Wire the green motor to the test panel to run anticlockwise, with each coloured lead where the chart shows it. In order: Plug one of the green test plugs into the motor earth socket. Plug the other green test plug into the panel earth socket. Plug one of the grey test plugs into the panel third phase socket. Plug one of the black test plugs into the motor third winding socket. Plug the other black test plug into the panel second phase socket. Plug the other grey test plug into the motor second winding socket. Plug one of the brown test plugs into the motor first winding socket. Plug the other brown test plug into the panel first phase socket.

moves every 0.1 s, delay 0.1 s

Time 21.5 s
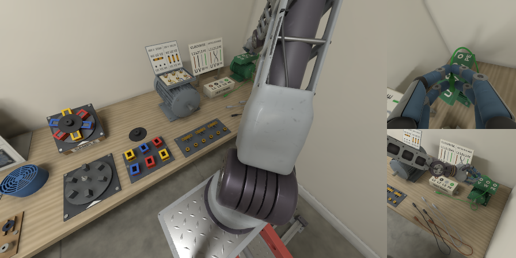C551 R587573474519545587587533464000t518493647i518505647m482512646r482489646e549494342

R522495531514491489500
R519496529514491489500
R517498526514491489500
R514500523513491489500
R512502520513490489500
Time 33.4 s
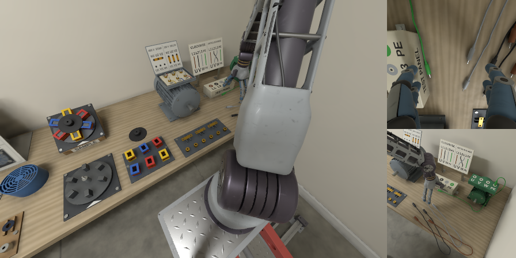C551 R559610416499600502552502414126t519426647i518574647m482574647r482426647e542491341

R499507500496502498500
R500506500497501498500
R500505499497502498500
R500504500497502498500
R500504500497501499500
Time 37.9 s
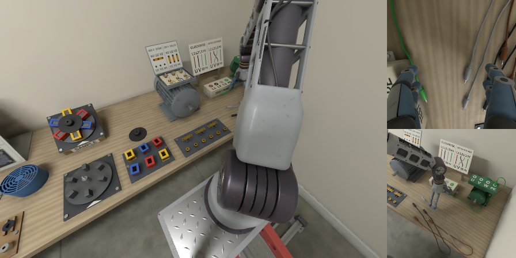C551 R572617422511599493546489412126t519426647i518574647m482574647r482426647e545501350

R531500522503499495500
R522502522502500495500
R512502520502500496500
R501504518502499497500
R496506515
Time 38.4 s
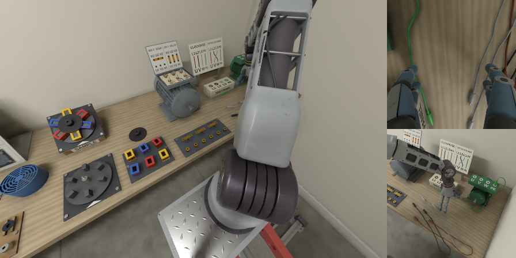C551 R584617433519598498546489412126t519426647i518574647m482574647r482426647e549509355

R494508512
R495509508
R497508505
R499508502
R500507499
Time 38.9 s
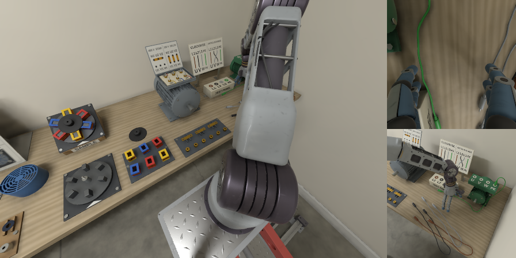C551 R581621438520598499547489412126t519426647i518574647m482574647r482426647e548514359

R501505497
R504502493
R507501489
R509500485
R509500483r500502500
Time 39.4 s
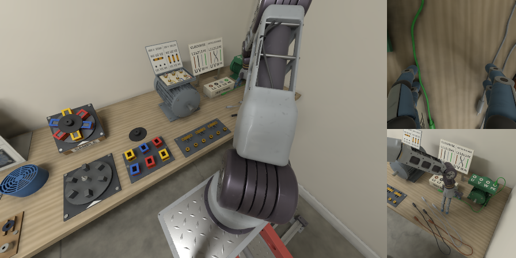C551 R583623435519598499547490412126t519426647i518574647m482574647r482424646e549513358

R510500482
R509500481
R509500481
R508500481
R507500483
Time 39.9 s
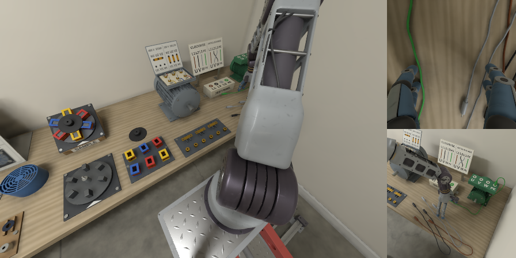C551 R588623425519598499547490412126t519426647i518574647m482574647r482426646e552507353

R504500486
R498501492r500500501
R492500498
R484499503
R478499507499500500500
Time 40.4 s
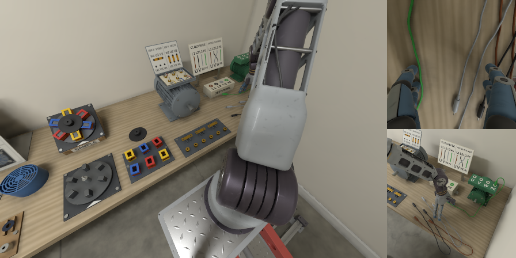C551 R587623421519598499547490412126t519426647i518574647m482574647r482425647e552504350

R474500508499500501500r500501500
R476500507499501502500
R479500505499501502500
R485500503498500502500
R491500501499500502500
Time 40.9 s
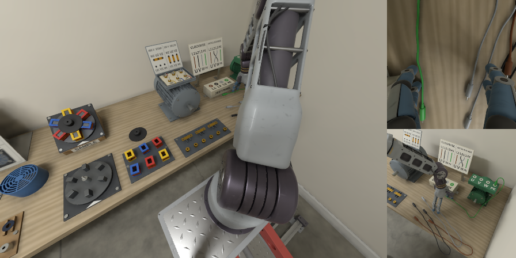C551 R576623424517598497546489412126t519426647i518574647m482574647r482427647e546504352

hold
hold
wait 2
R497501499498504504500
R493502497496508508500
R487502494496512508500
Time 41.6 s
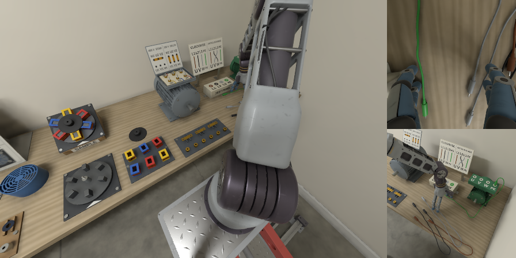C551 R574623424514599495545489411126t519426647i518574647m482574647r482427647e546505353

R482502491497514506500
R478501489499515503500
R477501489500514501500
R477500488500512500500
R480500489499509501500
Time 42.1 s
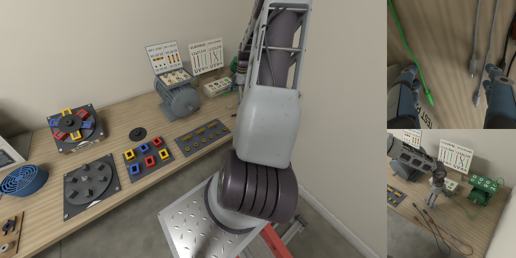C551 R564623419503599490524490403126t519426647i518574647m482574647r482426647e545504353

R483500490500505501500
R486500492
R489500493500499500500r500499500
R491501494499498500500
R495500496499498500500
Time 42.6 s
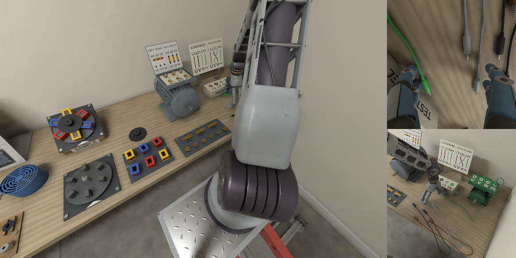C551 R556623415502599490516490402126t519426647i518574647m482574647r482427647e541500350

R497500498500498500500
hold
Rt499500499r500500499
hold
hold
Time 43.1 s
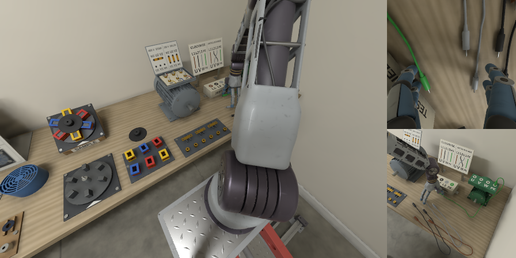C551 R554623414502599490518490402126t519426647i518574647m482574647r482426647e540499350

hold
Rr500499500
Rt500500501
Rt500502501i500499500m500498500r500501501
R501499501499500500500t500506502i500493502m500493502r500508502
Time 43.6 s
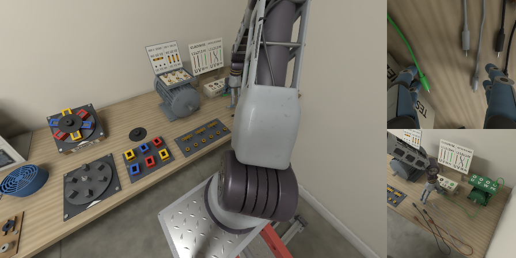C551 R554623414502599490518490402126t518426646i518574647m482574647r482426646e540499350

R501499502499499500500t500519504i500474506m500474506r500527506
R501500502t500530504i500456505m500456505r500545504
R501501501499498500500t500533502i500452500m500452500r500550499
R502503501t500524498i500464495m500463495r500541495
R502502501499498499500t500520496i500470486m500470486r500533485
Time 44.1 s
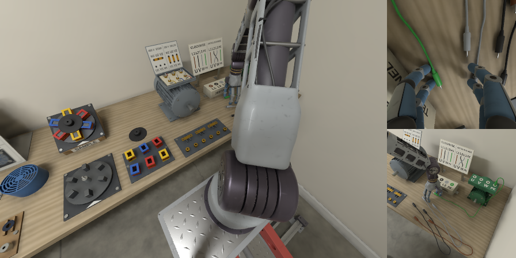C551 R555623414502599489520489403061t518456651i518533652m482533652r482466652e540500350

R502501501499497499500t500494495i500522496m500522496r500478497
R502500501499496500500t500490497i500528500m500528500r500471501
R502500501499497500500t500486499i500530503m500530503r500468504
R503500502499497500500t500509500i500498500m500498500r500501500
R502500502499497500500t500509500i500494500m500494500r500506500
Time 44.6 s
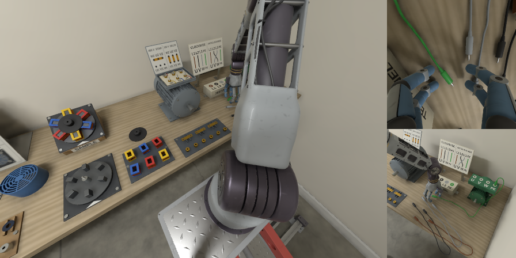C551 R556623415503599488525487404063t518459646i518539647m482539647r482461647e540501351

R503500502499496500500t500496500i500505500m500504500r500496500
R502500501499496499500t500486500i500513500m500513500r500487500
R502500501499496499500t500498500i500502500m500502500r500498500
R502500501499496500500t500501500i500500499m500500499r500500499
R502500501499496500500t500498500i500503500m500503500r500497500
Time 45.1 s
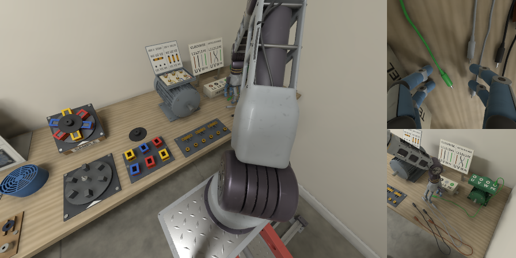C551 R557623416505599486531485406070t518457647i518543647m482543647r482457647e540502352

R502500501499497500500t500491500i500508500m500509500r500492500
R502500501499497499500t500498500i500502500m500502500r500498500
R502500501499497499500t500499500i500501500m500501500r500498500
R501501501498497499500t500501500i500499500m500499500r500502500
R501501501498497499500t500507500i500490500m500491500r500510500
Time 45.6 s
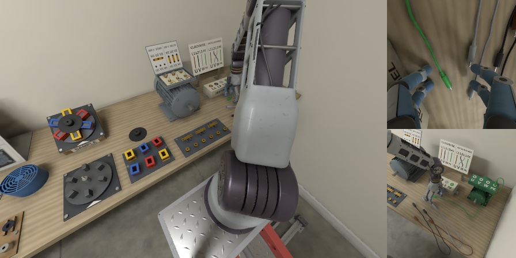C551 R558623416507599485536484408074t518455647i518545647m482545647r482455647e540503353

R501501502498497499500t500515498i500479497m500479497r500522497
Rt500525495i500465492m500464492r500536492
R500500502499498499500t500520496i500475494m500474494r500525494
R500499501498499499500t500492502i500513503m500513503r500487503
R500500502498499499500t500488504i500519506m500519506r500481506
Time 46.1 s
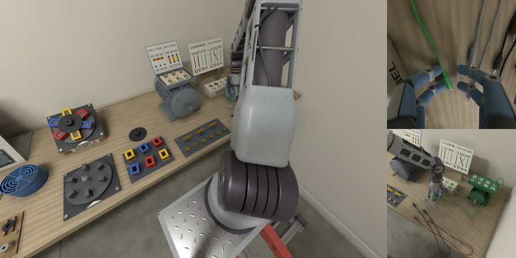C551 R559623417509598483540481410020t518478643i518515641m482515641r482485641e540504354

R500500502498500498500t500489503i500517504m500518504r500482504
R499500502t500501500i500502500m500502500r500498500
R499501502499500499500t500502500i500499500m500499500r500501500
R499501502t500503500i500496500m500496500r500504500
R499501502502499500500t500506499i500491498m500491498r500508499
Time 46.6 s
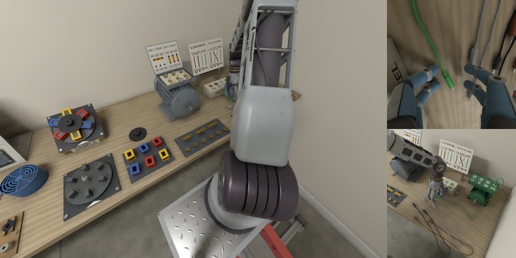C551 R559623418511597480540477411048t518468646i518532647m482532647r482468646e539506355

R499502501505500502500t500517495i500475492m500475492r500524493
R500502500508500503500t500528490i500462484m500462484r500538484
R500503500510500504500t500527489i500464482m500464482r500536482
R500502500511500504500t500490505i500515507m500515507r500485507
R500503500510500504500t500488506i500516510m500514508r500487508
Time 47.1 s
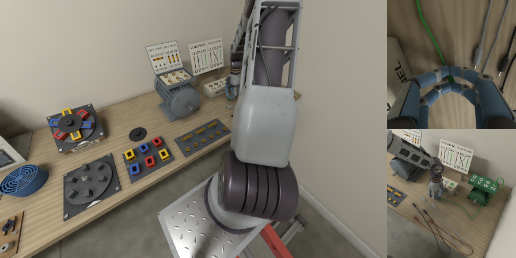C551 R558624419508599489541487410000t518491640i518502637m482505638r482495638e540503353

R500503501508500503500t500490505i500518508m500516508r500486506
R500505500505500502500t500499502i500506503m500514508r500496502
Rm500516508
R500506500m500518508
Rm500520509
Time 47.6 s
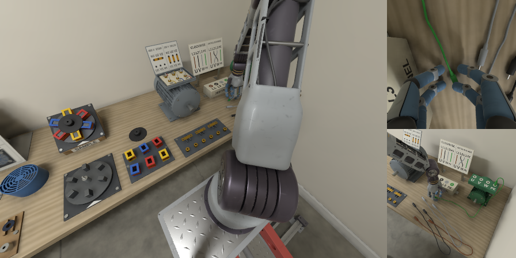C551 R558624420503600501541500409023t518480647i518519647m482508641r482481646e541499349

Rm500522510
Rm500524510
Rm500526510
Rm500528509
Rm500530509
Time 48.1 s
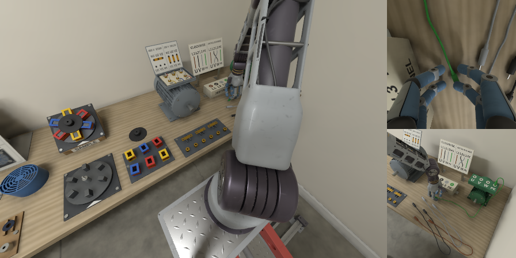C551 R558623420502600502541500409022t518481647i518519647m482511643r482481647e541499349

R501508498m500531508
R501505497m500533508
R501501497m500533507
R501498497m500531506
R500494499501498499500m500506500
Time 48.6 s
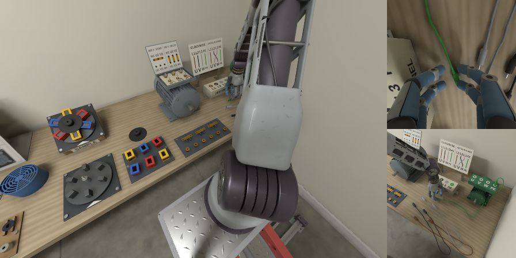C551 R558622420502600501541500409022t518481647i518519647m482529650r482481647e541498349

R500488500502496499500m500483497
R499488500501493500500m500479496
R500488499501491500500m500485496
R500489499501488500500m500492498
R499491498500486499500m500497499
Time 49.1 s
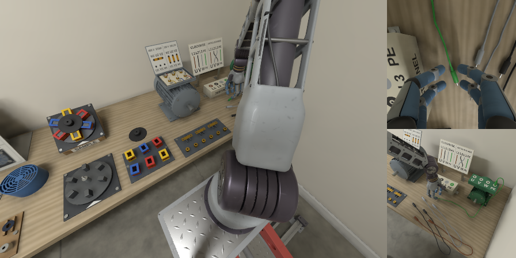C551 R558618419503600503549501413022t518481647i518519647m482523648r482481647e541495346

R498495498499487499500
R498498498499489500500
R499500499500492500500
R500500499500495500500
hold
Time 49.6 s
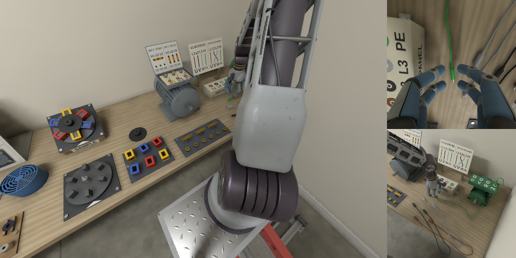C551 R557615418503600503566500425022t518481647i518519647m482520647r482481647e540493344

R500501499
hold
hold
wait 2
R502510502499498500500
R504519504499496500500
